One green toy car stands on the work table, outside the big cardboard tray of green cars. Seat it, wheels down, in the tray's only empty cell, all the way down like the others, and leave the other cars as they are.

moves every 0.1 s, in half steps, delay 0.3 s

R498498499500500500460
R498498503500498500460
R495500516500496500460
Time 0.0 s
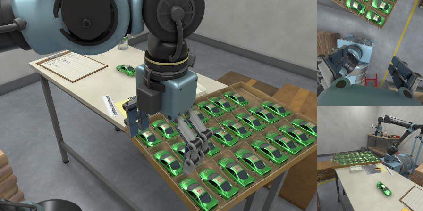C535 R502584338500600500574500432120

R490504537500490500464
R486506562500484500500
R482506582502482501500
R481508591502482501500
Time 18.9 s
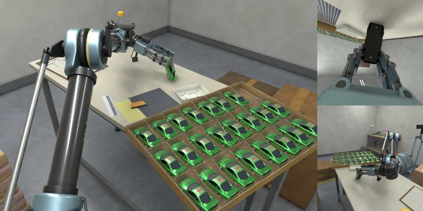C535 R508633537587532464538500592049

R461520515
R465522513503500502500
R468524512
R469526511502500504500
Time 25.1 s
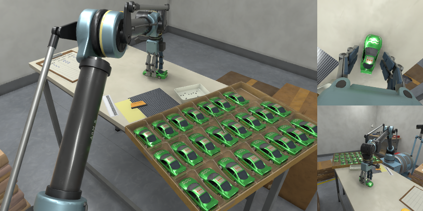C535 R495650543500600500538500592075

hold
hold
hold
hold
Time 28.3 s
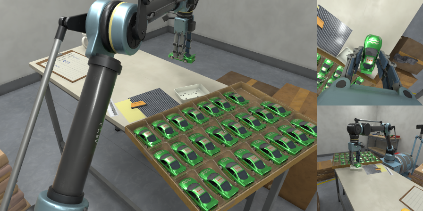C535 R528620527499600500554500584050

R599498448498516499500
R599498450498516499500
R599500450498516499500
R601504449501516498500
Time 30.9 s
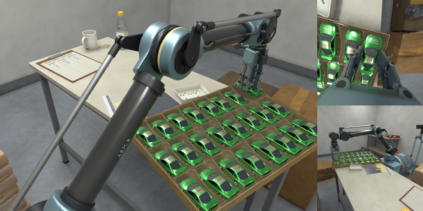C535 R595641495500600500583500555050

R498508499
R498506499
R499506497
R501508498
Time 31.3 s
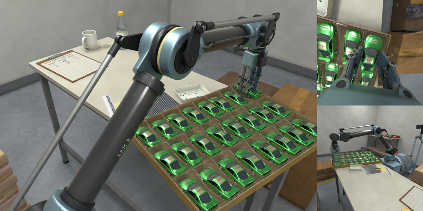C535 R595643495500600500583500555050

R500508500
R498508499
R498508499
R498504499
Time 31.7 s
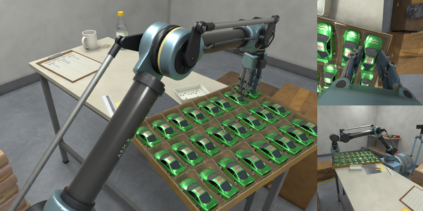C535 R595645495500600500583500555050

R498500499
hold
hold
R500498500500500500510
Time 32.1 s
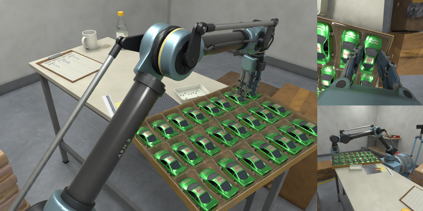C535 R595647495500600500583500555050

R500498500500500500506
hold
hold
R498494499
R498488499
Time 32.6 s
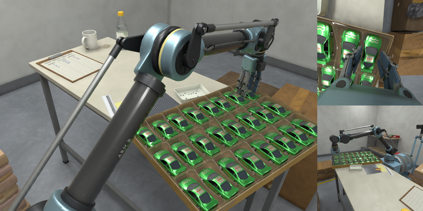C535 R595648495500600500583500555056

R500474500
R501458498
R499440497500500500540
R498426499500500500540
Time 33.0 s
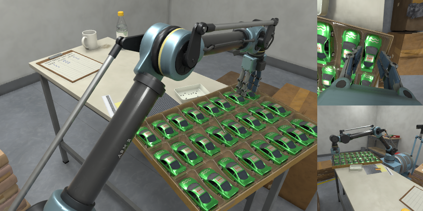C535 R595647495500600500583500555056

R498416499500500500540
R498416499501500498540
R498428499501500498524
R498450499
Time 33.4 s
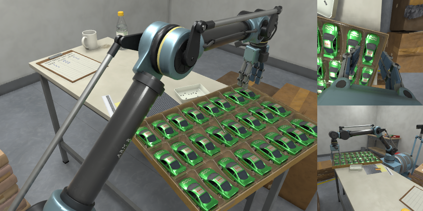C535 R596636495500600500583500555075

R500474500
R498488499
hold
hold
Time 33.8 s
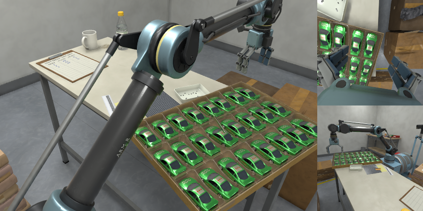C535 R595622495500600500583500555120

hold
hold
hold
hold
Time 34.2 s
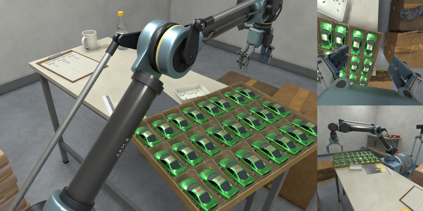C535 R595620495500600500583500555120

hold
hold
hold
hold
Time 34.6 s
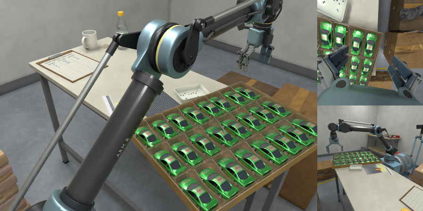C535 R595620495500600500583500555120

hold
hold
hold
hold
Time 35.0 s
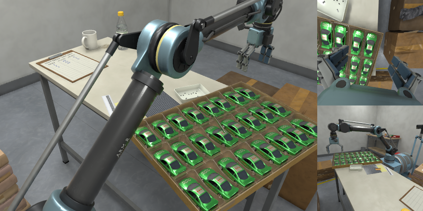C535 R595620495500600500583500555120

done
